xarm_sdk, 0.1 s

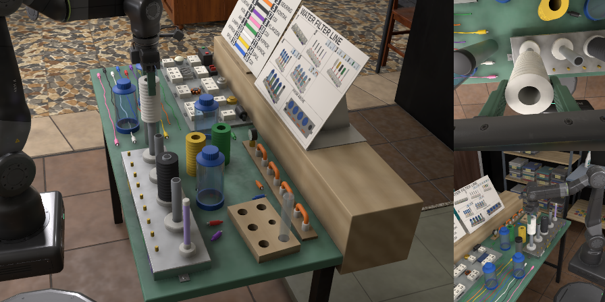R 446 177 273, 0 0 -100, 9 -100 0, 57. Base. Camera 330 -1165 957, 21 80 -56, 97 -23 2
arm.set_servo_cartesian([446.0, 176.9, 272.6, -179.8, -0.1, 4.9])
arm.set_gripper_position(444)
base.move(0.0, 0.0, 0.0)

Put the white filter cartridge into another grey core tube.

arm.set_servo_cartesian([445.6, 176.9, 263.2, -179.7, -0.1, 4.9])
arm.set_gripper_position(406)
base.move(-0.2, -0.2, 0.0)
